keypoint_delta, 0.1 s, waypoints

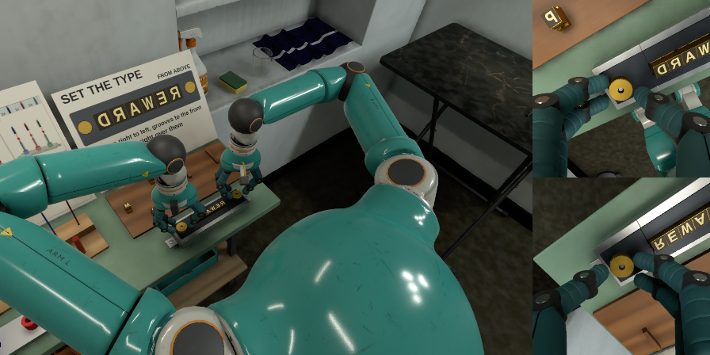R 1 721 563, -3 100 -3, -98 -3 -18, 24, tips 0 -21 146, 12 20 147, -12 20 147. L -122 722 458, 4 100 3, 98 -4 17, 24, tips 0 21 146, 12 -20 147, -12 -20 147. Base. Camera 1540, 8 76 64, 99 -10 0

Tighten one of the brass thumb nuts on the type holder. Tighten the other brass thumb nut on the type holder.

R501500500490501510506500490t500501500i500501500m500500500 L501500499491501512507501491t500499500i500501500m500500500 B500500500
